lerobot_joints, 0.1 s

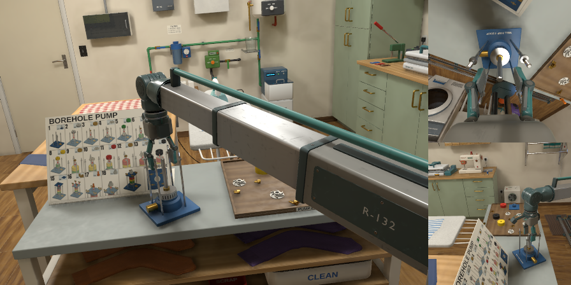R joints -31 96 215 214 0 -96 4, 809 454 162, 0 0 -100, 45 -89 0, 57. Torso joints 663. Camera -205 356 581, 94 -5 -35, -9 -99 -8
{"j1.pos": -30.9, "j2.pos": 96.2, "j3.pos": 214.5, "j4.pos": 214.5, "j5.pos": 0.0, "j6.pos": -96.0, "j7.pos": 4.0, "grip.pos": 59, "t1.pos": 663.5}

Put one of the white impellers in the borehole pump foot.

{"j1.pos": -29.3, "j2.pos": 99.9, "j3.pos": 211.9, "j4.pos": 211.9, "j5.pos": 0.0, "j6.pos": -99.8, "j7.pos": 2.4, "grip.pos": 59, "t1.pos": 663.4}
